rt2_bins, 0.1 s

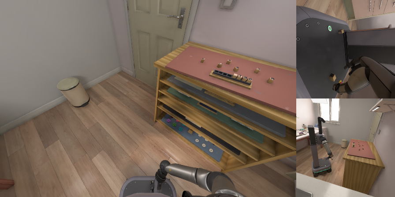R 140 -22 320, -4 57 -82, -100 -7 0, 31, tips 13 9 105, 13 69 105, 6 37 62, -8 33 55. Base. Head 0 48. Camera 129 -1 1217, 67 0 -74, 0 -100 0

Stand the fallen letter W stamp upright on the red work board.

0 123 135 124 128 128 128 156 128 128 128 128 128 128 128 128 128 128 128 128 128 128 128 128 128
